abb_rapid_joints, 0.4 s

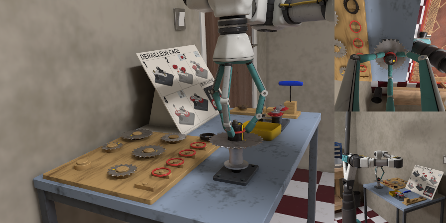R joints 94 41 -82 128 -86 96 115, 351 -81 108, 0 0 -100, -89 46 0, 39, tips 0 -26 199, 22 13 199, -23 13 199. Torso joints 291. Camera 110 588 322, 51 -83 -23, -86 -51 -7
MoveAbsJ [94.3,41.2,-82.1,128.1,-86.1,96.5,114.6], vmax, fine, tool0;
g_MoveTo 39.2;
Set_thumb [0.0,-25.7,199.2];
Set_index [22.4,13.2,199.5];
Set_middle [-22.9,12.9,199.0];
Set_torso [291.3];

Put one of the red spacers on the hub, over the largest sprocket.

MoveAbsJ [93.2,41.4,-82.8,128.5,-87.7,95.8,114.5], vmax, fine, tool0;
g_MoveTo 24.6;
Set_thumb [0.0,-23.7,198.7];
Set_index [19.9,11.2,199.0];
Set_middle [-19.9,11.4,198.5];
